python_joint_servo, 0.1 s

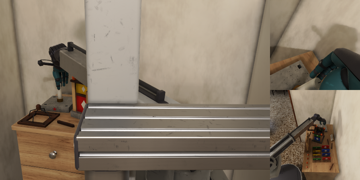R joints -35 95 303 -15 -61 24, 794 488 1067, 0 -1 -100, 97 23 0, 27, tips 15 25 122, 21 67 123, 4 67 123, -12 62 120, -28 64 108. Torso joints 693. Base. Camera -491 160 1492, 94 -6 -33, -5 -100 3
arm.servo_j([-0.611, 1.667, 0.303, -0.263, -1.072, 0.427])
arm.gripper.move(0.027)
arm.move_thumb(0.015, 0.025, 0.122)
arm.move_index(0.021, 0.067, 0.123)
arm.move_middle(0.004, 0.067, 0.123)
arm.move_ring(-0.012, 0.062, 0.120)
arm.move_little(-0.028, 0.064, 0.108)
torso.move(0.693)
base.move(0.000, 0.000, 0.000)

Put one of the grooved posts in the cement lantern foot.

arm.gripper.move(0.036)
arm.move_thumb(0.016, 0.021, 0.122)
arm.move_index(0.021, 0.073, 0.123)
arm.move_middle(0.004, 0.073, 0.123)
arm.move_ring(-0.012, 0.072, 0.120)
arm.move_little(-0.028, 0.072, 0.108)
